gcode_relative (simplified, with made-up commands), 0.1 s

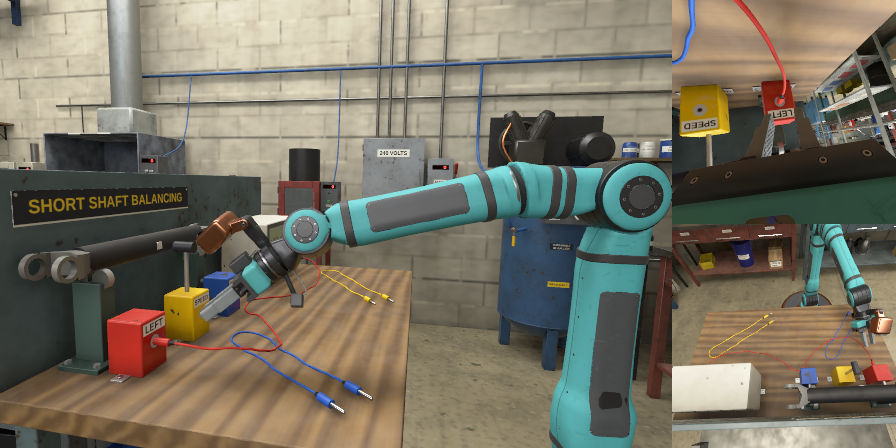R 729 151 116, 74 26 -62, -34 94 0, 29. Base. Camera 369 779 351, 21 -97 -11, -98 -21 2

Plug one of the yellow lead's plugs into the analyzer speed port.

G91 G1 X-11.5 Y-5.0 Z4.1 A-0.1 B0.1 C4.5 S28.9
